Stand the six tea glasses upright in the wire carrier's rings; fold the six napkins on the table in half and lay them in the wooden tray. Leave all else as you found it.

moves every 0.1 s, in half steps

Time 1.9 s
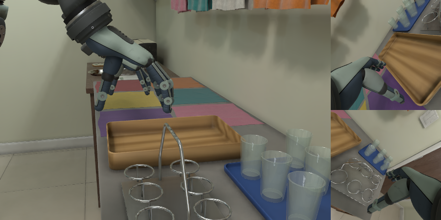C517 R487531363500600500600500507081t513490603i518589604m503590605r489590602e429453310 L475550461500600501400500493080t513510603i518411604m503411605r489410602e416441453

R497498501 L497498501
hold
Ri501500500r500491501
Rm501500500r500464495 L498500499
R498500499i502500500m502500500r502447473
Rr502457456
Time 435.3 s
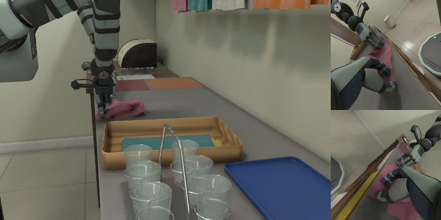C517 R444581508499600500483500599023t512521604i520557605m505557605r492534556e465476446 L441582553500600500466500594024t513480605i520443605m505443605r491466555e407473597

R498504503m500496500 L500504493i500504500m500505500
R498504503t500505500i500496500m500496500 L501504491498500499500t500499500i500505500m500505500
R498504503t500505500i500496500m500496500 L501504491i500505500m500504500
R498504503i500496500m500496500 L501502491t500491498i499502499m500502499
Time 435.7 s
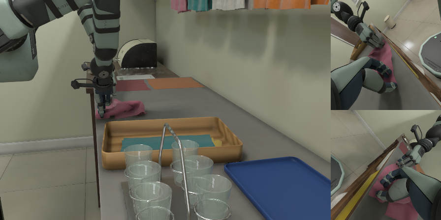C517 R444581509499600500483500599018t512522605i520552605m505553605r492534556e465476447 L441582552500600500466500594022t513483605i520448605m505449605r491466555e408473597

R498504503t501503499i500501500m499500500 L500502493t502477494i499506498m500507497r500500498
Rt502515496i499495499m500495498r500500499 Lt503468488i498511495m499511494
R499502502t503527490i498490496m500490495r500500497 L499502497t503472488i498512496m499512494r500500497
Rt504532486i498486494m499487493 Lt502483492i499509497
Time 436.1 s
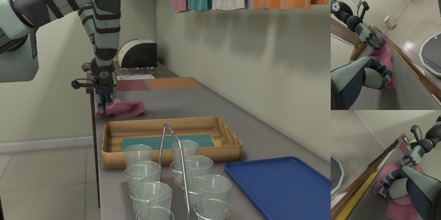C517 R444581510499600499483501599000t514535601i519547604m505546603r492534554e465476448 L442582551500600500466500594000t514458598i519454603m504458601r491466553e408474597

Rt502521489m499490495 Lt502488495r500500498
Rt502519490i499490496r500500498 Lt499513506i501496502m501492505r500500503
Rr500500498 Lt499505503i499500500m501496503r500500503
Rt502519491i498489496m500490496r500500498 Lt501493498i498506498m500503500r500500501
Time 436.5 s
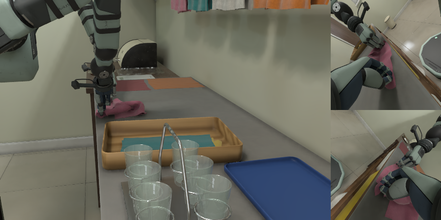C517 R444581510499600500483500599000t514537601i520547604m505546603r492534552e465476448 L442582551500600500466500594000t513464602i519454604m505455604r491466554e408474597

Rt502519490i498488495m500489495r500500498 Lt503478488i498512495m499512494r500500498
Rt502520490r500500498
Rt501516493i498489496m499491496r500501498 Lt499511503i501495501m500493502r500500502
Rt499510497i498492498m498494498r500501498 Li500494502
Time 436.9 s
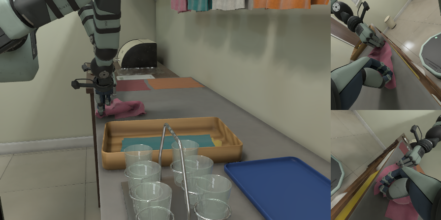C517 R444581510499600500483500599000t515536602i520547604m507546604r492534549e465476448 L442582551500600500466500594000t514460601i520455604m507458603r491466553e408474597

Rt499506499i499495499m498496499 Li500493502
Rt499503499i499496499m499497499r500501499 Li500493502
Rt498502500i500497499 Lt499504502i500494502
Rt498500500m500498499 Lt500504502i500494502
Rt498499501i500499500m500499500r500500501 Lt500505502
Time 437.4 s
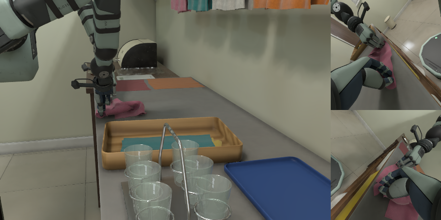C517 R444581510499600500483500599000t514534603i520546605m505546605r492535548e465476448 L442582551500600499466501594005t513468604i519451605m505451605r491466555e408473597

Rr500500502
Rt499499500r500499503 Lt499506501i501496501
Rr500499503 Lt499507501i501495501m500499501
Rt499499500r500499503 L498498499502502501500t499511500i501491500m500495500
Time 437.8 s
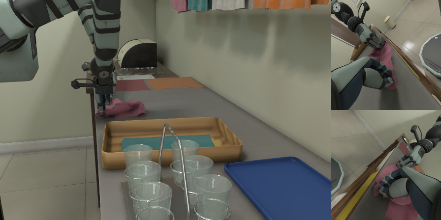C517 R444581510499600500483500599000t513533604i520546605m505545605r492534551e465476448 L442582551500600500466500594008t513470605i520449606m505450605r491466555e408473597

L498494499502504501500t499515500i501487500m500492500
Rr500500502 L499490497501506498500t500518499i500486499m500490500
L499486497501508498500t501509499i500493499m500490500
Rt499499500r500500502 L498486496500510500500t501502500i500499500
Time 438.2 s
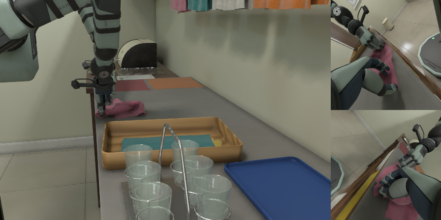C517 R444581510499600500483500599000t513533604i520546605m505545605r492534553e465476448 L442580551500600500471500596038t513487604i520435605m505439605r491466555e408472596

L499488495500514500500
L499492495500516500500t500498500
Rm500501500 L499496495500518500500
L499500495500516500500t500499500
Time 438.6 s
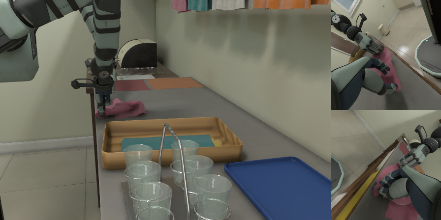C517 R444581510499600500483500599001t513532604i520546605m505546605r492534554e465476448 L442579550500600500483500599036t513485604i520437606m505437605r491466555e409470594

L498502496500514500500
L498502496500512500500
L499504497500510500500
L499506497
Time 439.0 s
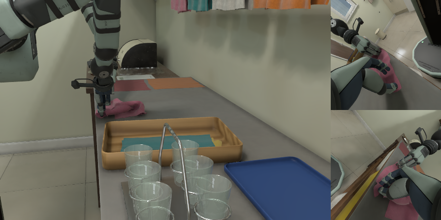C517 R444581510499600500483500599002t513532604i520546605m505546605r492534554e465476448 L442580549500600500491500600035t513485604i520437606m505437605r491466555e411471592

L499506497
L499506497
hold
L498502499
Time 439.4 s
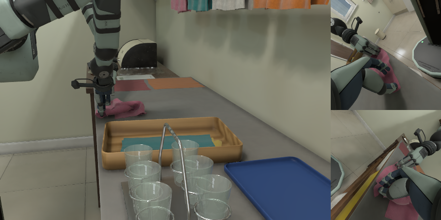C517 R444581510499600500483500599002t513532604i520546605m505546605r492534554e465476448 L442581549500600500491500600035t513485604i520437606m505437605r491466555e412472592

hold
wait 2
L498500499
L498502499
L498506499
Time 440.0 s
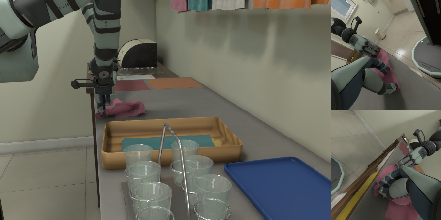C517 R444581510499600500483500599002t513532604i520546605m505546605r492534554e465476448 L442581549500600500491500600035t513485604i520437606m505437605r491466555e412472592

L499506497
L499506497
L498506499
hold
hold
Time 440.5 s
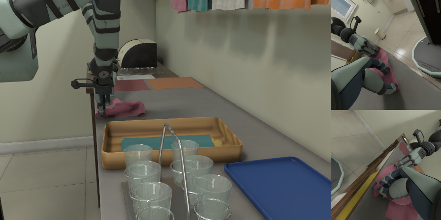C517 R444581510499600500483500599002t513532604i520546605m505546605r492534554e465476448 L442582549500600500491500600036t513485604i520437605m505437605r491466555e413473592

Lt499499500
Li499499500
hold
Lt499498500
Li500499500
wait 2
Lt500496500i500503500m500503500
L500504500t500495500i500505500m500505500
hold
Lt500495500i500505500m500504500
